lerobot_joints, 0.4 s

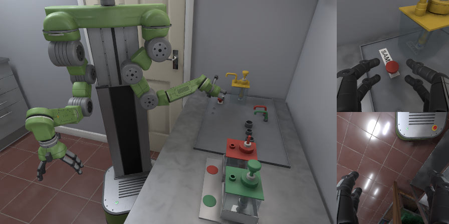R joints 13 -37 67 88 106 164 3, 373 -266 830, 0 0 -100, 0 100 0, 126, tips 18 -74 147, 18 74 147, -18 74 147, -18 -74 147. L joints 92 -52 65 94 129 71 -72, -46 607 879, -47 67 -57, 82 57 0, 50, tips 18 33 147, 18 -33 146, -18 -33 147, -18 33 147. Torso joints 645. Base. Camera 1026 46 1454, -84 18 -52, 21 98 -1
{"right_j1.pos": 13.3, "right_j2.pos": -37.2, "right_j3.pos": 67.3, "right_j4.pos": 87.8, "right_j5.pos": 106.0, "right_j6.pos": 163.7, "right_j7.pos": 2.7, "right_grip.pos": 100, "right_thumb_x.pos": 18.4, "right_thumb_y.pos": -73.8, "right_thumb_z.pos": 146.7, "right_index_x.pos": 18.4, "right_index_y.pos": 73.7, "right_index_z.pos": 146.7, "right_middle_x.pos": -18.4, "right_middle_y.pos": 73.7, "right_middle_z.pos": 146.7, "right_ring_x.pos": -18.4, "right_ring_y.pos": -73.7, "right_ring_z.pos": 146.7, "left_j1.pos": 91.9, "left_j2.pos": -52.2, "left_j3.pos": 64.7, "left_j4.pos": 93.9, "left_j5.pos": 129.3, "left_j6.pos": 70.9, "left_j7.pos": -72.5, "left_grip.pos": 39, "left_thumb_x.pos": 18.4, "left_thumb_y.pos": 32.9, "left_thumb_z.pos": 146.7, "left_index_x.pos": 18.4, "left_index_y.pos": -32.7, "left_index_z.pos": 146.3, "left_middle_x.pos": -18.4, "left_middle_y.pos": -32.9, "left_middle_z.pos": 146.5, "left_ring_x.pos": -18.4, "left_ring_y.pos": 32.8, "left_ring_z.pos": 146.5, "t1.pos": 645.0, "forward.pos": 0.0, "left.pos": 0.0, "turn_left.pos": 0.0}

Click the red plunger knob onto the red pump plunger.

{"right_j1.pos": 13.2, "right_j2.pos": -37.2, "right_j3.pos": 67.4, "right_j4.pos": 87.8, "right_j5.pos": 106.0, "right_j6.pos": 163.7, "right_j7.pos": 2.7, "right_grip.pos": 100, "right_thumb_x.pos": 18.4, "right_thumb_y.pos": -73.8, "right_thumb_z.pos": 146.7, "right_index_x.pos": 18.4, "right_index_y.pos": 73.6, "right_index_z.pos": 146.7, "right_middle_x.pos": -18.4, "right_middle_y.pos": 73.6, "right_middle_z.pos": 146.7, "right_ring_x.pos": -18.4, "right_ring_y.pos": -73.6, "right_ring_z.pos": 146.7, "left_j1.pos": 92.8, "left_j2.pos": -50.6, "left_j3.pos": 64.0, "left_j4.pos": 92.3, "left_j5.pos": 130.0, "left_j6.pos": 69.7, "left_j7.pos": -72.1, "left_grip.pos": 39, "left_thumb_x.pos": 18.4, "left_thumb_y.pos": 33.4, "left_thumb_z.pos": 146.5, "left_index_x.pos": 18.4, "left_index_y.pos": -33.5, "left_index_z.pos": 146.5, "left_middle_x.pos": -18.4, "left_middle_y.pos": -33.2, "left_middle_z.pos": 146.6, "left_ring_x.pos": -18.4, "left_ring_y.pos": 33.1, "left_ring_z.pos": 146.6, "t1.pos": 644.9, "forward.pos": 0.0, "left.pos": 0.0, "turn_left.pos": 0.0}
